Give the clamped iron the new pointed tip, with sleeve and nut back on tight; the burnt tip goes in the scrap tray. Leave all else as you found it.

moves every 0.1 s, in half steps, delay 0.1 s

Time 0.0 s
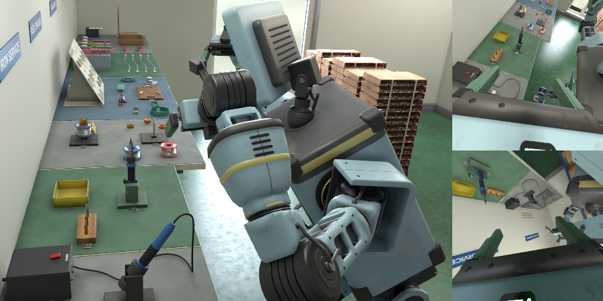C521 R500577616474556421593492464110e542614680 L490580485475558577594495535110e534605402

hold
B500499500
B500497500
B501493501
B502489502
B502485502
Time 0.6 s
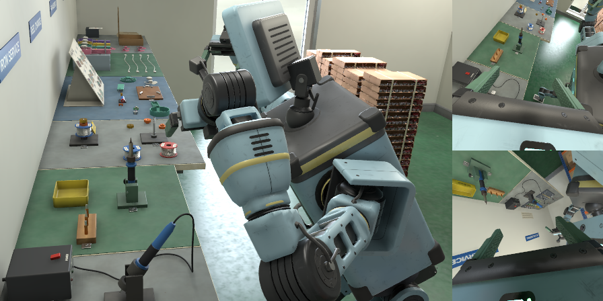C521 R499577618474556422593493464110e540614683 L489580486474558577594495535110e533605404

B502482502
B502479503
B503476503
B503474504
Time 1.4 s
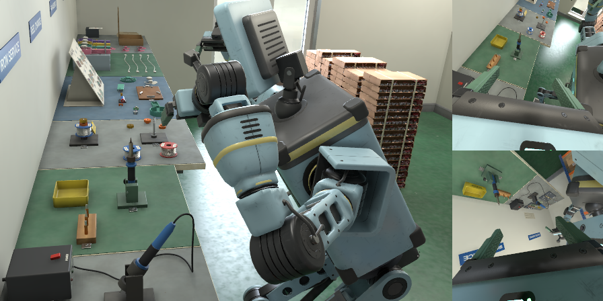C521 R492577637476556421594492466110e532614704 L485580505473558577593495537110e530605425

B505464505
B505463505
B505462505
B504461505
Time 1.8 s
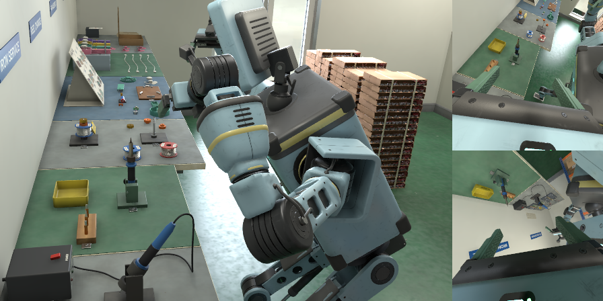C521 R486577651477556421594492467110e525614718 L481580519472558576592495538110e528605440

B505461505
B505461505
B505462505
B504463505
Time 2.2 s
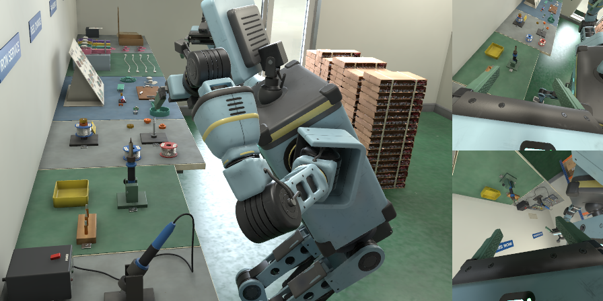C521 R480577666478556420595492469110e518614734 L477580534471558576592495539110e525605455

B504465505
B504466505
B504467505
B504469504
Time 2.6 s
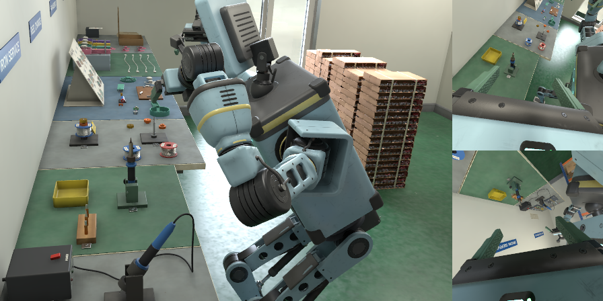C521 R474577680479556420595492470110e511614748 L473580547469558575591495541110e522605469

B504472503
B503475503
B503478503
B503481503
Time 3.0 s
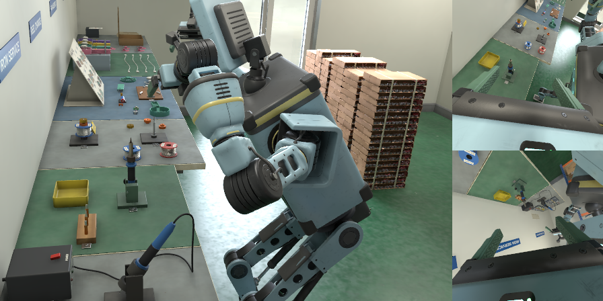C521 R469577691480556420595492471110e506614758 L469580559469558575591495542110e520605480

B502483502
B501486502
B501490502
B501494501
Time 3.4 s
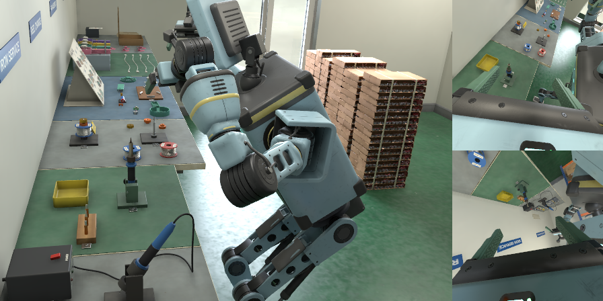C521 R467577696481556419596492472110e503614763 L468580564468558575590495542110e519605485

hold
hold
hold
hold
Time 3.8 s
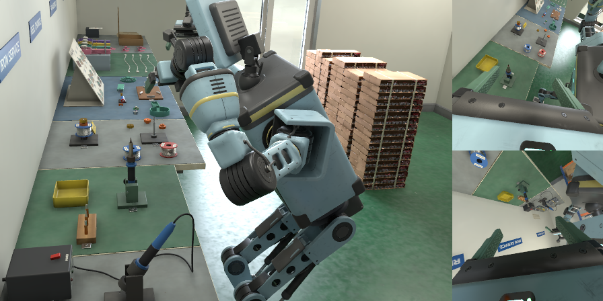C521 R467577696481556420596492472110e503614764 L468580564468558575590495543110e518605486

hold
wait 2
R501498498498500499500
R499498496497500497500
R500496494495502495500
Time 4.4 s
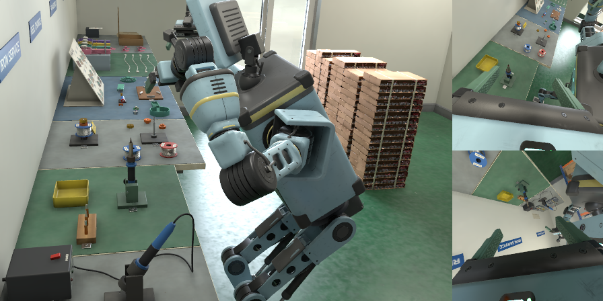C521 R467577696481555419596491472110e503615764 L467580565468558575590495543110e518605486

R500494492493502494500
R499494489492502492500
R499494489491502489500e488504497
R499490487489502488500e487506496
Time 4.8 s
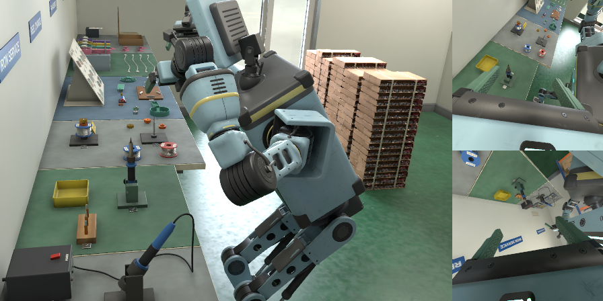C521 R466576694483552416594483471110e502615764 L467580565468558575590495543110e518605486

R499488483489502488500e488502497
R499488481488502484500e488500497
R499488481486502482500e488506497
R495488480486502482500e487504496
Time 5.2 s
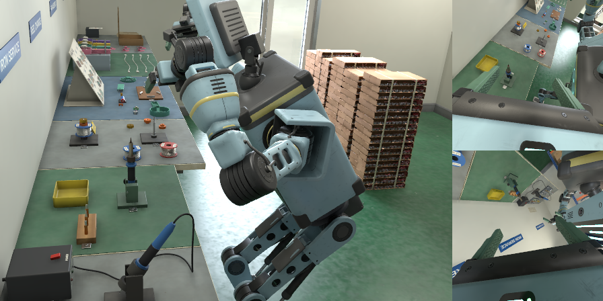C521 R466573690488545412591470472110e499616763 L467580565468558575590495543110e518605486

R494490477487504480500e483502493
R492492477486504475500e481504493
R486498475490506470500e476506491
R480504474492508469500e476508491
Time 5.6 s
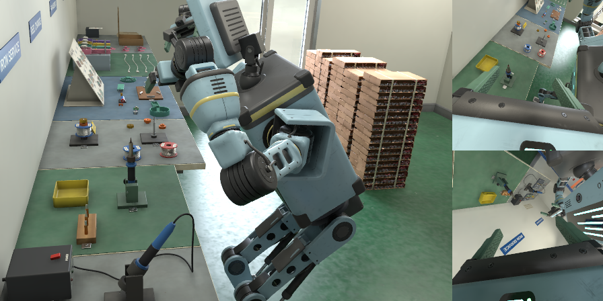C521 R464571684493539408581449472110e495617761 L467580565468558575590495543110e519605486

R477512471495508465500e472508488
R472520467500508463500e463510483
R467528464506510462500e458508480
R464536459511512462500e457504477
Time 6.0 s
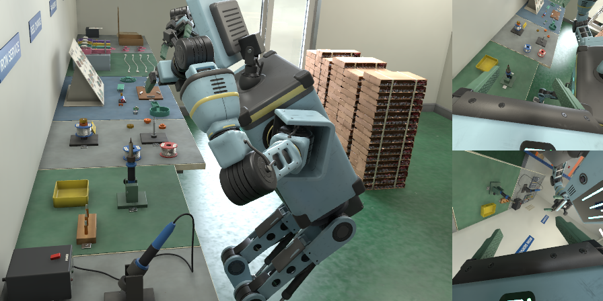C521 R458575677498541409565431468110e488618758 L467580565468558575590495543110e518605486

R464542452515516463500e450504471
R467544449519516464500e450498469
R468544445520518464500e451492467
R470544444522520465500e453484466
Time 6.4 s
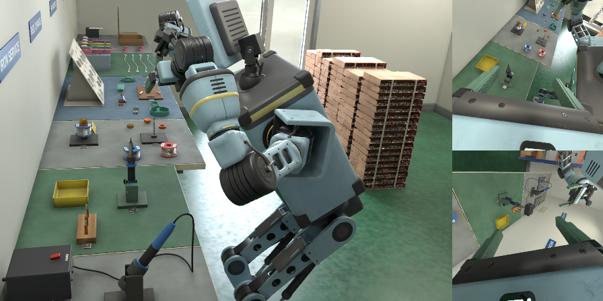C521 R451585666500552415539421452110e477618751 L467580565468558575590495543110e518605486

R475546443525520470500e454482464
R478544444526522474500e458472463
R482542447527524477500e462468464
R483540450528526481500e463468462
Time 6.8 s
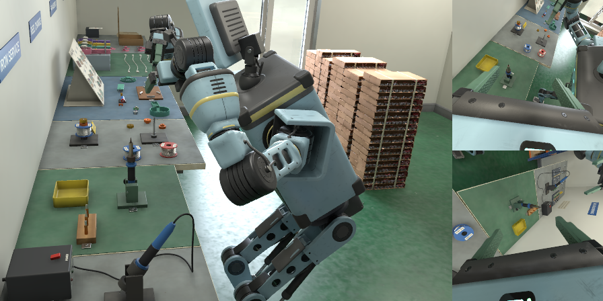C521 R446594654500568427513427432110e468612743 L467580565468558575590495543110e518605486

R484540452530528483500e465462461
R485536458529528487500e470460465
R485532465527530493500e478460467
R486532469526530497500e480462467
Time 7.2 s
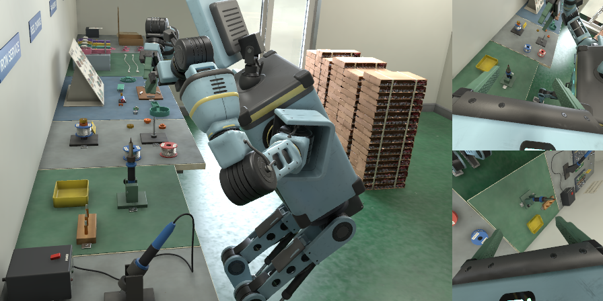C521 R442603643492584446488446417110e461604735 L467580565468558575590495543110e519605486

R487530473523530498500e484462468
R485524479523528500500e486458467
R486522484520526502500e491460473
R485518487517526505500e496458476
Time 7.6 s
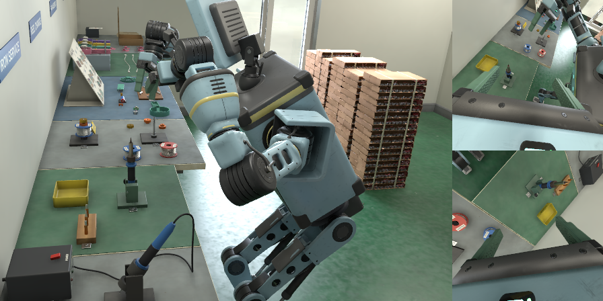C521 R439609639482591463470459414110e458595728 L467580565468558575590495542110e518605486

R486516492517526507500e496464476
R487512494515522506500e497470481
R488512497512520508500e499472481
R490508499510518507500e500476485
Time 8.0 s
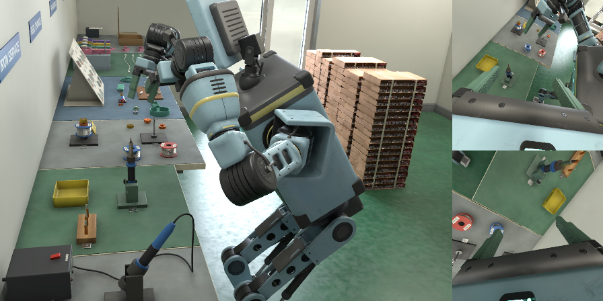C521 R436611637471593477458466416110e458588723 L467580565468558575590495543110e518605486

R492506500507514506500e500482485
R492504500505510505500e501486490
R494504500505508504500e502488494
hold
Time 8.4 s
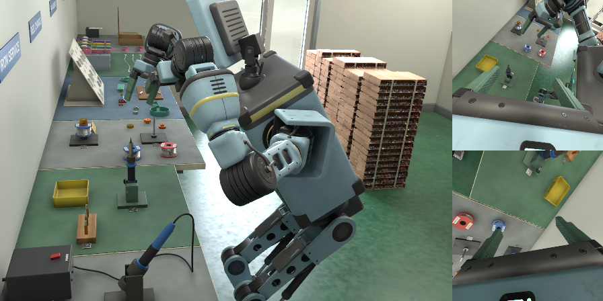C521 R435612637467593483453468418110e458585721 L467580565468558575590495543110e518605486

hold
hold
R500502479501504496492 L495510495497492497496
R500504454503510490478 L491522489492486492490
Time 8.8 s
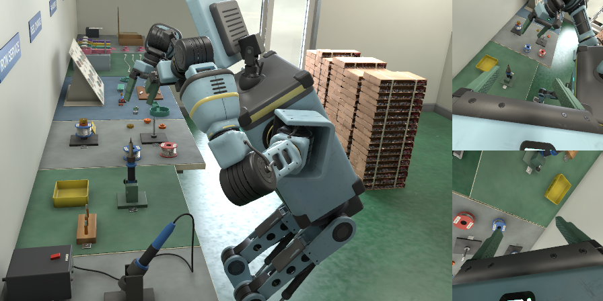C521 R435612634468594484450469419099e457584719 L467581564466560572589494546100e519605486

R501506430506514485500 L489534480489478488500
R503508416507518483482 L486540477487474486494
R503508407505518483500 L486540477485472485500
R503508407505518481485 L486542477484472483494
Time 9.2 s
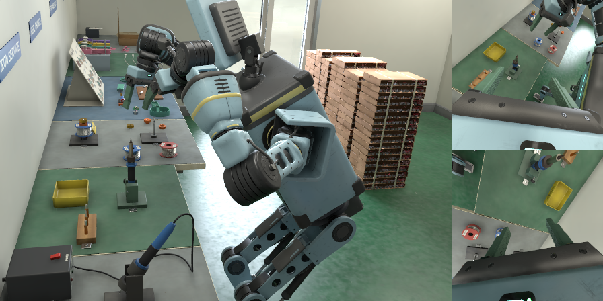C521 R436614616480598492437481425067e451580699 L464590559461571559577491563088e521604485

R503508407505518481500 L486542477486472484500
R504508405505518481486 L486542475485472485493
R503508409505518483500 L486540475485470485500
R503506416504518485494 L488540478485470485494
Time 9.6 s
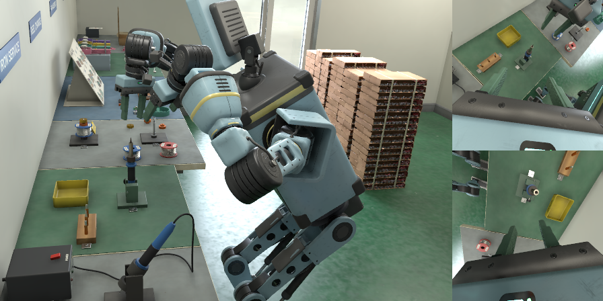C521 R437616598492600498426493433046e451580675 L461598555459580544563490577081e521603485

R503504432504514487500 L488542478485472485500
R501504452500508492500 L488540476485472485494
R500502477499504496500 L488540478484472483500
R500500494 L489540478484472483494
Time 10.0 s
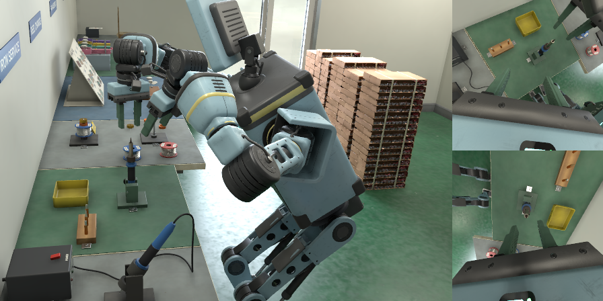C521 R437617587500600500421500438040e453581661 L459607549462589526544493590069e519602486

L489540478485472485500
L489538478487474486497
L493530481489480488500
L495520488492484492500e495494503
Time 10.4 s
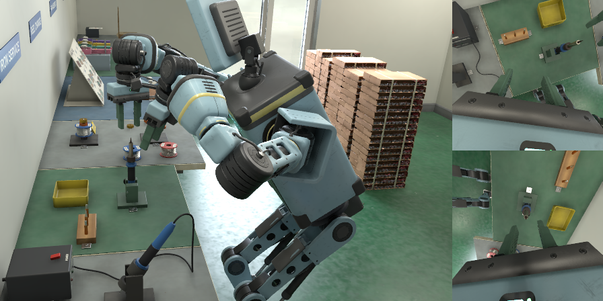C521 R437617587500600500421500438040e453581661 L457615545468594510526499597060e515601488

L498510493495492496500
hold
L500500500500500500500
hold
R500502500500502500500
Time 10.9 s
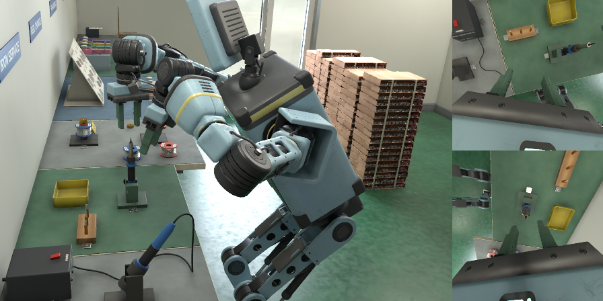C521 R437617587500600500421500438040e453581661 L457616544470595507522500598060e515600488

R500510500500508500500
R502518501500516500500
R502528501500524500500
R502536499500528500497
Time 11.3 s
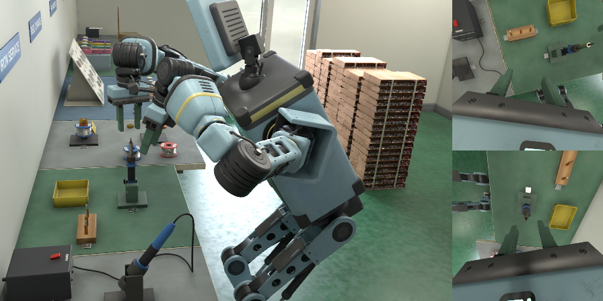C521 R438620587499600500415499448040e452582662 L457616544470595507522500598060e515600488

R502538499502530501500
R502538501501532498500e496506507
R504538501501534498500
R502540501500532500497
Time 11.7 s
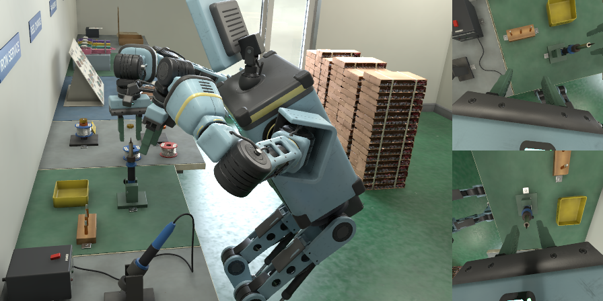C521 R438630587500600501404500473034e451584663 L457616544470595507522500598060e515600488

R502550501500522500500
R500556500500510500500
R500556500500504500500
R500544500
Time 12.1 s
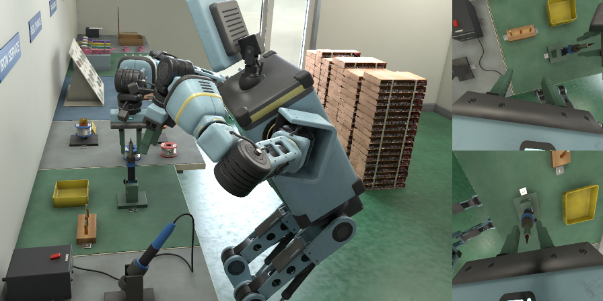C521 R439640587500600500402500480034e449589664 L457616544470595507522500598060e515600488

R500524500
hold
hold
R500500500500500500466
hold
